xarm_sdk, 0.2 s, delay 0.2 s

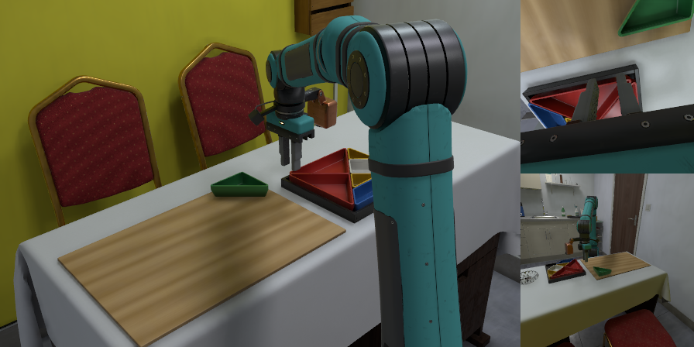R 706 -267 94, 1 -1 -100, 100 9 1, 26. Camera -222 442 672, 74 -49 -46, -57 -82 -4
arm.set_servo_cartesian([705.9, -266.5, 94.0, 179.6, 0.4, 95.4])
arm.set_gripper_position(199)

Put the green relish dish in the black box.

arm.set_servo_cartesian([793.3, -197.5, 87.2, 180.0, 0.1, 95.4])
